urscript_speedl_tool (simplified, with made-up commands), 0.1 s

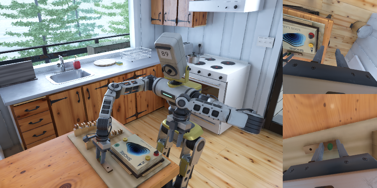R -247 765 837, -16 98 -13, -64 0 77, 40. L 141 615 775, -16 98 -13, 63 0 -77, 38. Base. Camera 802, -1 42 91, 100 3 0

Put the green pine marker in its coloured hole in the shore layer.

right: speedl(in_tool([0.000, 0.000, 0.000, 0.00, 0.00, 0.00]), a=5)
right: rq_move(255)
left: speedl(in_tool([0.000, 0.000, 0.000, 0.00, 0.00, 0.00]), a=5)
left: rq_move(168)
set_base([0.000, 0.000, 0.00])
